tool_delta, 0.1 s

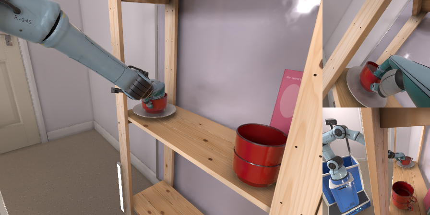R -43 315 860, 12 87 47, 21 -49 85, 1, tips 18 46 148, 28 65 149, 7 66 149, -12 51 67, -26 49 61. Camera 381, 0 36 93, 100 0 0

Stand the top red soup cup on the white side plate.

R501498505499500500499t503520492i498490496m499489494r500500500l501499501
